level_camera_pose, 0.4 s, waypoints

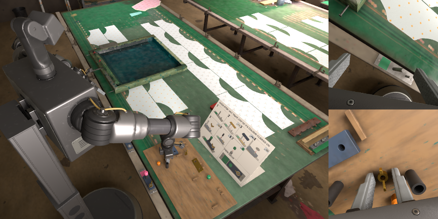R 9 1177 776, 0 100 0, 23 0 -97, 30. L -462 1021 1230, 47 85 24, 71 -20 -67, 110. Base. Camera 1960, 0 70 71, 100 1 0
R502794444500600500523500403030 L384755557547585524571480433110 B500500500

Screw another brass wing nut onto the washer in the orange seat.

R502795444500600500522500403000
